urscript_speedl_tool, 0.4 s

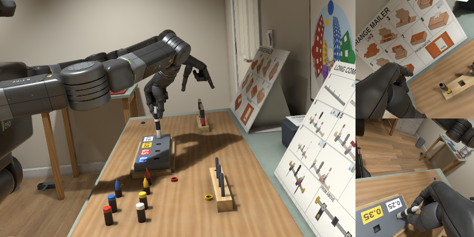R -89 250 1094, 0 100 -1, -61 1 79, 4, tips 15 34 125, 15 62 126, 6 44 74, -10 40 66, -21 39 59. L 59 232 1414, 0 100 0, -100 0 0, 71, tips 16 12 123, 16 -104 124, 6 -44 74, -10 -40 66, -22 -39 60. Base. Camera 371, -2 24 97, 100 10 0

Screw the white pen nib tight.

speedl(in_tool([-0.001, -0.001, 0.001, 0.01, 0.00, 1.66]), a=5) # right
rq_move(254) # right
set_thumb([0.003, 0.020, -0.008]) # right
set_index([0.005, -0.018, -0.009]) # right
set_middle([0.000, 0.000, -0.005]) # right
set_ring([0.000, 0.000, -0.008]) # right
set_little([-0.001, 0.000, -0.008]) # right
speedl(in_tool([0.001, 0.000, 0.000, 0.00, 0.00, 0.00]), a=5) # left
rq_move(65) # left
set_thumb([0.000, 0.000, 0.000]) # left
set_index([0.000, 0.000, 0.000]) # left
set_middle([0.000, 0.000, 0.000]) # left
set_ring([0.000, 0.000, 0.000]) # left
set_little([0.000, 0.000, 0.000]) # left
set_base([0.000, 0.000, 0.000])
